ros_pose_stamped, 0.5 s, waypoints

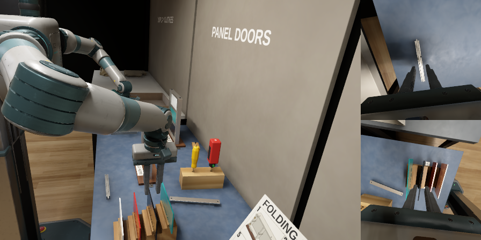R 441 -388 173, 0 10 -99, -100 -1 0, 26. L 385 435 50, -6 0 -100, 1 -100 0, 34. Base. Camera 318 -1051 676, 27 90 -35, 96 -26 8
right_pose: {position: {x: 0.4411, y: -0.3884, z: 0.1729}, orientation: {x: -0.711, y: 0.702, z: 0.035, w: 0.036}}
right_gripper: {position: 0.0255}
left_pose: {position: {x: 0.3851, y: 0.4346, z: 0.0498}, orientation: {x: 0.999, y: 0.007, z: -0.032, w: 0.001}}
left_gripper: {position: 0.0338}
base: {forward: 0.0000, left: 0.0000, turn_left: 0.000}

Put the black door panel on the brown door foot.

right_pose: {position: {x: 0.4424, y: -0.3950, z: 0.1150}, orientation: {x: -0.713, y: 0.698, z: 0.044, w: 0.041}}
left_pose: {position: {x: 0.3855, y: 0.4348, z: 0.0494}, orientation: {x: 0.999, y: 0.007, z: -0.032, w: 0.001}}
base: {forward: 0.0000, left: -0.0002, turn_left: 0.000}
